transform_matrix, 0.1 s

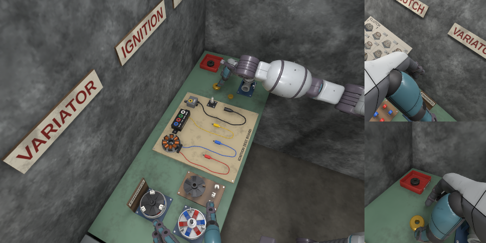R 563 -758 77, 43 -3 -90, -9 -100 -1, 38, tips 21 18 153, 22 98 155, 9 55 93. L 597 5 315, 47 -75 -47, -86 -52 -3, 119, tips 21 13 152, 30 -130 154, 6 -130 154. Base. Camera 537 133 921, 17 -56 -81, -98 -20 -7
right matrix: 0.899 -0.089 0.428 0.563 -0.084 -0.996 -0.030 -0.758 0.429 -0.009 -0.903 0.077; gripper: 0.038; thumb: 0.021 0.018 0.153; index: 0.022 0.098 0.155; middle: 0.009 0.055 0.093
left matrix: 0.220 -0.856 0.468 0.597 -0.411 -0.516 -0.751 0.005 0.885 -0.027 -0.465 0.315; gripper: 0.119; thumb: 0.021 0.013 0.152; index: 0.030 -0.130 0.154; middle: 0.006 -0.130 0.154
base: 0.000 0.000 0.000

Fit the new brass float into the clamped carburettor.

right matrix: 0.899 -0.089 0.428 0.569 -0.084 -0.996 -0.030 -0.759 0.429 -0.009 -0.903 0.055; thumb: 0.022 0.018 0.153
